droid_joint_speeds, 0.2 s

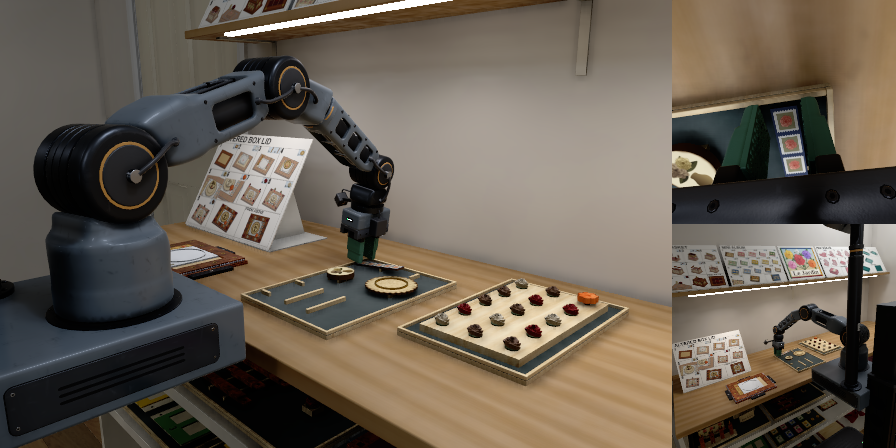R joints -11 65 59 11 54 95, 646 146 834, 0 16 -99, 100 0 0, 29. Torso joints 518. Base. Camera -180 -663 1165, 66 71 -22, 73 -68 -1

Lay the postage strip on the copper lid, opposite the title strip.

[0.00, 0.04, 0.00, 0.01, -0.04, -0.01, 0.69, 0.000, 0.000, 0.000, 0.00]
